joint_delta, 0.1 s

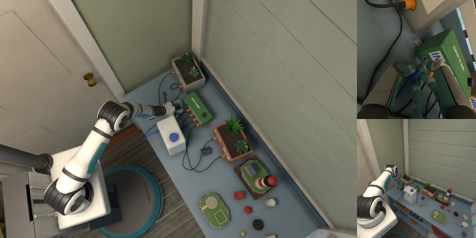R joints -41 75 85 44 -31 69, 637 383 36, 72 15 -68, 23 -97 3, 11, tips 0 -14 146, 19 -6 144, 7 12 146, -7 11 145, -17 -6 144. Torso joints 874. Base. Camera 507 -165 1474, 7 32 -95, 95 -32 -4

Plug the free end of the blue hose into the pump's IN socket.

R508518473481507504504t500524483i471510479m482472474r517474475l530510478 B500500500
